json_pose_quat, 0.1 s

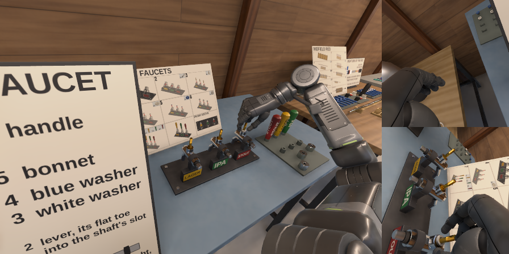R 311 -553 127, 21 -4 -98, 53 85 8, 12, tips 14 28 124, 15 67 125, 6 43 70, -10 41 62, -22 40 56. L 340 268 237, 0 0 -100, -100 0 0, 96, tips 15 12 123, 21 -106 124, 4 -106 125, -13 -107 122, -28 -104 102. Base. Head -45 29. Camera 128 -65 439, 55 -61 -57, -69 -71 10
{"right": {"position": [0.311, -0.553, 0.127], "rotation": [0.109, 0.277, 0.955, 0.009], "gripper": 0.012, "thumb": [0.014, 0.028, 0.124], "index": [0.015, 0.067, 0.125], "middle": [0.006, 0.043, 0.070], "ring": [-0.010, 0.041, 0.062], "little": [-0.022, 0.040, 0.056]}, "left": {"position": [0.340, 0.268, 0.237], "rotation": [0.000, -0.708, 0.706, -0.002], "gripper": 0.096, "thumb": [0.015, 0.012, 0.123], "index": [0.021, -0.106, 0.124], "middle": [0.004, -0.106, 0.125], "ring": [-0.013, -0.107, 0.122], "little": [-0.028, -0.104, 0.102]}, "base": [0.000, 0.000, 0.000], "head": [-0.778, 0.504]}

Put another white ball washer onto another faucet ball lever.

{"right": {"thumb": [0.015, 0.028, 0.124], "middle": [0.006, 0.043, 0.072], "ring": [-0.010, 0.041, 0.064], "little": [-0.022, 0.040, 0.058]}, "head": [-0.776, 0.504]}
